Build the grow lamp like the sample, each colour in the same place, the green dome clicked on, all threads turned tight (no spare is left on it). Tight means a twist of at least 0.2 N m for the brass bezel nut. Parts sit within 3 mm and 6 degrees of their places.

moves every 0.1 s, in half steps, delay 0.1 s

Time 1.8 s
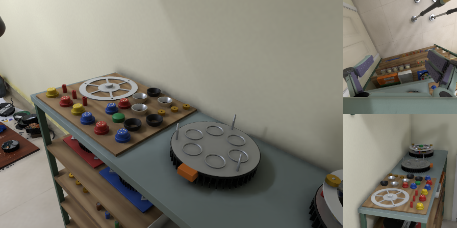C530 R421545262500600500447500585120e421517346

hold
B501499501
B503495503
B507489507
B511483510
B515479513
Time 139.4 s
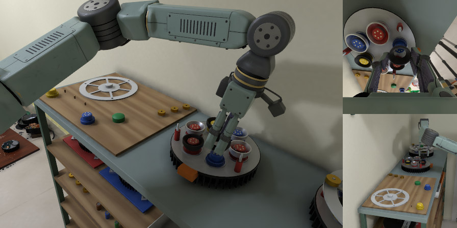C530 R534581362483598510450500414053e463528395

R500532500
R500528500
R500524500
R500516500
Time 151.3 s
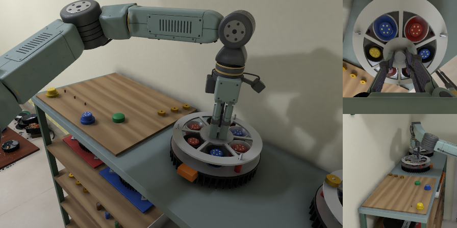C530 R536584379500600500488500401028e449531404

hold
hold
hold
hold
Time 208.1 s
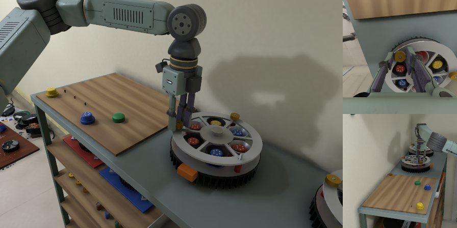C530 R510583383500600500578500563029e423525409

R500500500500612500500
R500500498500614500497
R500500498500614500500
R500500498500616500500
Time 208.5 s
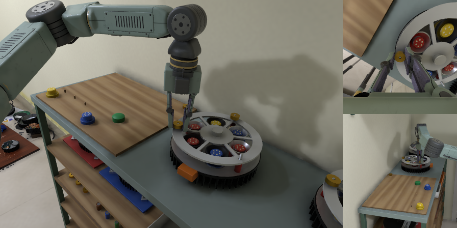C530 R510583383500600500599500486024e425533412

R500500498500614500500
R498500499500614500500e502506501
R498500499500612502500
R498500499500612502500e502500500
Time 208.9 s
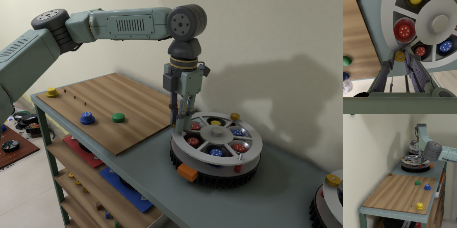C530 R510583383500600501548500412024e427539413

R498500499499614502500e500500500
R498500499498614500500e500500500
R496500499500614500500e498494499
R496500499500612502500
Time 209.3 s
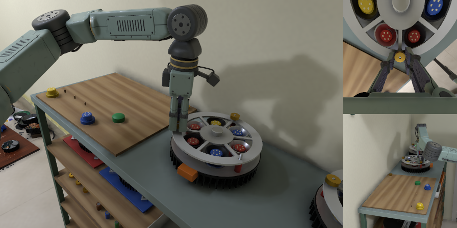C530 R510583383501600500478500403024e427539413

R496500499500612502500e502500500
R496500501500614502500e500494498
R496500501500614502500
R496500501500614502500e500498500
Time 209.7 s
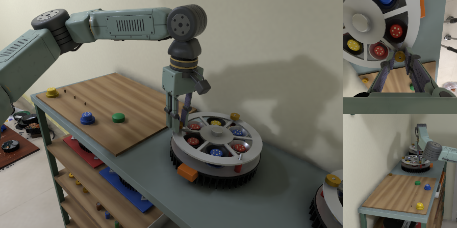C530 R510583383500600500413501451024e426538413

R498500500500612502500e498498500
R498500500500612502500e500506502
R498500500500612502500e498494499
R498500500500612500500
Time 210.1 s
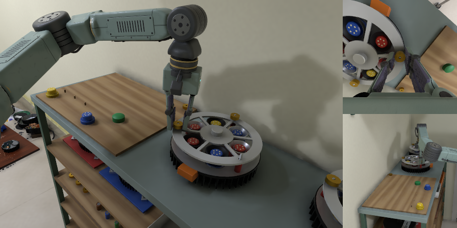C530 R510583383500600500405500531024e427540414

R499500502500612500500e497488497
R499500502500612502500
R498500500500614502500
R500500500500612500500e508528506
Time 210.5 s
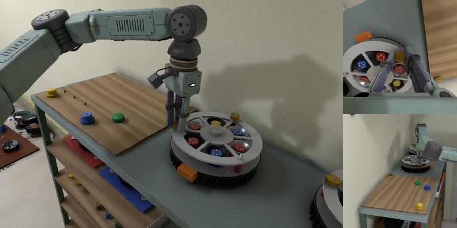C530 R510583383500600500457500590024e426539413

R500500500500600500506
R500500500500522500500
R500500500500438500500
R500500500500396500500
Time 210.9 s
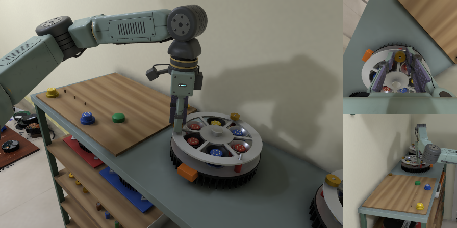C530 R510583383500600500495500600031e428543414

R500500500500386500500
R500500500500386500500
R500500500500386500500
R500500500500388500500
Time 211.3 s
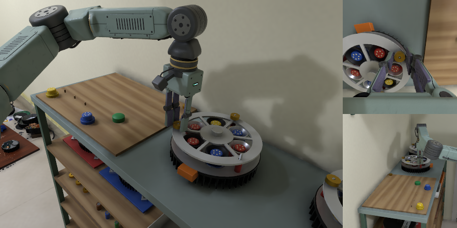C530 R510583383500600500424500565030e426536413

R500500500500386500500
R500500500500386500500e495484495
R500500500500386500500
R500500500500386500500e498496499
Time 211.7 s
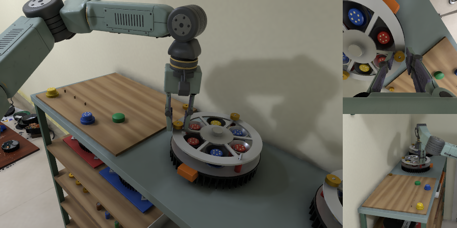C530 R510583383500600500401500488030e425530411

R500498500500386500500e498502500
R500500500500384500500e501510504
R500500500500388500500e500504502
R500500500500386500500e500494498
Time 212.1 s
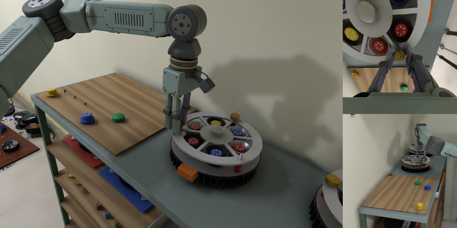C530 R510583383500600500442500419030e424530411

R500500500502386500500e500500500
R500500500500386500500
R500502500500388500500e500502500
R500500500500388500500e500500500
